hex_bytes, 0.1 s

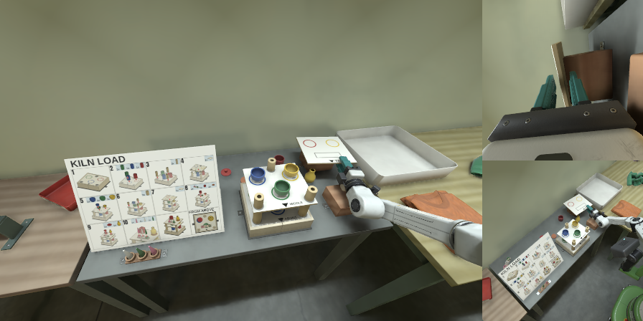R 433 519 569, 6 0 100, 0 100 0, 28. Base. Camera 1398, 0 67 75, 100 0 0

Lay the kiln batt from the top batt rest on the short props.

7FD80185C800800800B37800800800
